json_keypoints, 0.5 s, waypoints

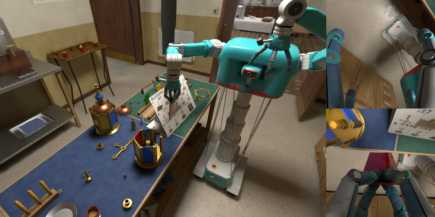R 573 -311 1143, 0 -1 -100, -77 64 -1, 4, tips 0 -8 122, 8 0 123, 0 9 122, -9 0 123. L 416 67 1358, 0 0 -100, 0 -100 0, 126, tips 0 73 123, 73 0 123, 0 -73 123, -73 0 123. Base. Camera 1232 38 1645, -68 -42 -60, -52 85 -1
{"right": {"points": [572.7, -309.5, 1262.7, 581.9, -318.8, 1142.8, 563.5, -303.5, 1142.6], "thumb": [0.0, -8.3, 122.0], "index": [7.9, 0.0, 123.0], "middle": [0.0, 9.0, 122.3], "ring": [-8.6, 0.0, 122.6]}, "left": {"points": [416.2, 67.2, 1477.9, 415.8, -5.9, 1357.9, 415.7, 140.2, 1357.8], "thumb": [0.0, 72.7, 123.1], "index": [72.8, 0.0, 123.1], "middle": [0.0, -72.8, 123.1], "ring": [-72.8, 0.0, 123.1]}, "base": [0.0, 0.0, 0.000]}

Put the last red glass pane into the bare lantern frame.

{"right": {"points": [571.5, -309.7, 1263.7, 579.2, -317.7, 1143.8, 563.8, -304.9, 1143.6], "thumb": [0.0, 3.4, 115.2], "index": [-11.5, 0.0, 110.6], "middle": [0.0, -8.4, 111.3], "ring": [9.9, 0.0, 110.6]}, "left": {"points": [414.6, 67.3, 1478.6, 414.2, -5.9, 1358.7, 414.2, 140.2, 1358.5]}, "base": [123.2, -0.1, 0.018]}
